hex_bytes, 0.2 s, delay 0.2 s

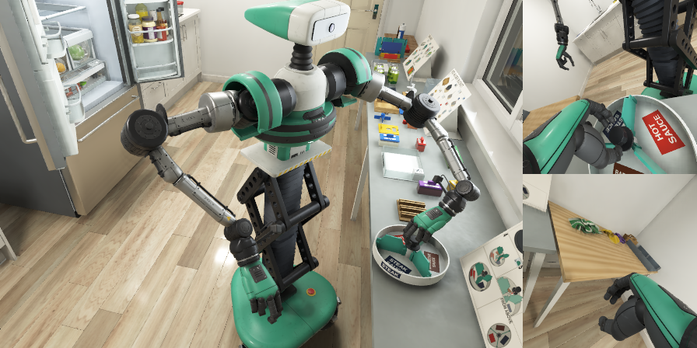R 37 807 537, 9 98 -15, 49 -18 -86, 29, tips 15 25 124, 23 69 125, 7 69 126, -10 40 66, -22 39 60. L 531 831 825, -2 100 0, 96 2 27, 42, tips 15 -18 124, 24 -76 126, 6 -76 125, -10 -40 65, -21 -39 59. Base. Camera 943, 1 58 82, 100 -2 0

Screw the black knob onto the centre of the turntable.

800800800800800800B178008008008008008008008008008008008008008008007F880A8027F07FB3ED8F5800800800800800800800800800800800800800800800800800800
